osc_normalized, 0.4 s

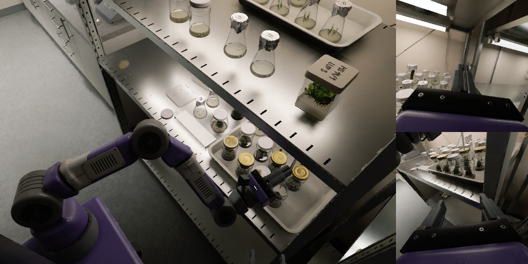R 451 -295 67, 71 64 -31, 67 -74 -1, 80. L 617 -174 246, 94 -20 26, -21 -98 0, 3. Camera 161 -309 952, 39 47 -79, 77 -64 1

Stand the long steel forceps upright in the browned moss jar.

[0.000, 0.000, 0.000, 0.000, 0.000, 0.000, -0.70, -0.022, 0.004, -0.209, 0.000, 0.000, 0.000, 0.87]
